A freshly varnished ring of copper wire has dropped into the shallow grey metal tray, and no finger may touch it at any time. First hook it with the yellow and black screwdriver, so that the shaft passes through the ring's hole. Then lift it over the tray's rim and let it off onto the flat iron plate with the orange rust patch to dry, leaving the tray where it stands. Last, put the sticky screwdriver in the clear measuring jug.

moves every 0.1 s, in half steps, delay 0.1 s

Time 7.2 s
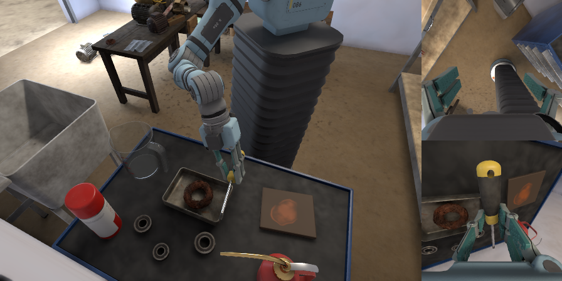C548 R508620331525589462583460461026e476586407 L666566368500600500407500464120e644520423

R509490482504564473500
R509488482501564472500
R507490483501564472500
R507490483502562470500
R507490483502560470500
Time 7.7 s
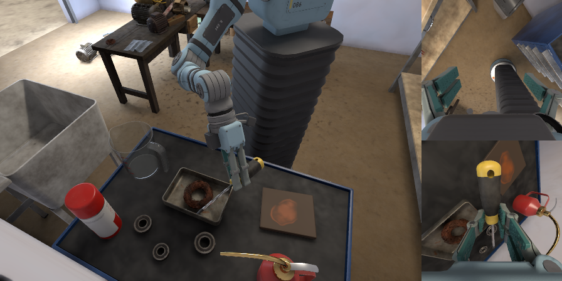C548 R510617326521584451535446423026e478588407 L666566368500600500407500464120e644520423

R507488483501562468500
R508488485499562469500
R507490487498560467500
R507490487498558465500
R507490487498558465500
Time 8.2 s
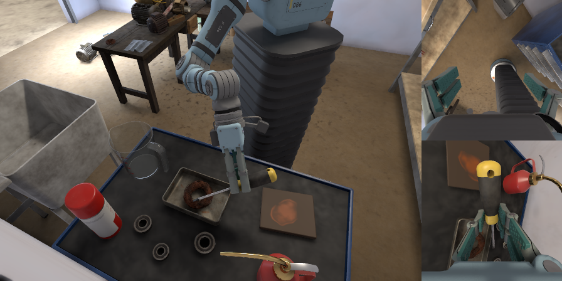C548 R512615321516579441473445421026e481591407 L666566368500600500407500464120e644520423

R506490490496552466500
R503492492495546469500
R498498496497534477500
R495502498498524483500
hold
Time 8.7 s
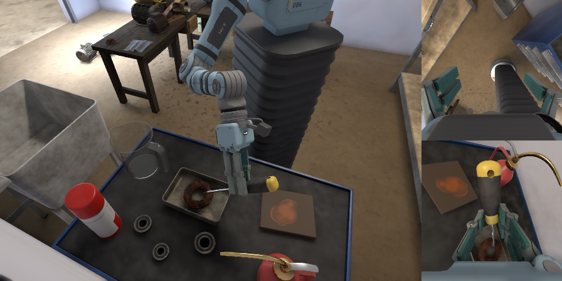C548 R512614319511574434434455439026e483593408 L666566368500600500407500464120e644520423

hold
R501498502500500500500
hold
R499500503
R493506504
R485514506501500502500
R477522508502500504500
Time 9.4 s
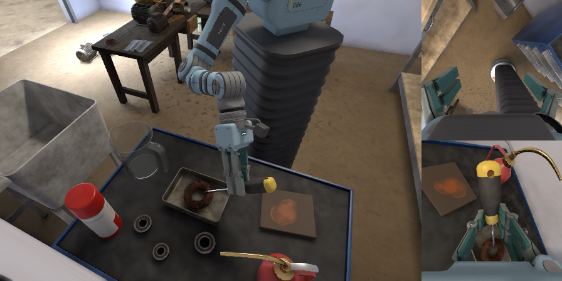C548 R511615320511574433433456440026e481593410 L666566368500600500407500464120e644520423

R473528509503500505500
R474532511503500505500
R478532509501502506500
R483524507501502506500
R489516506503500505500
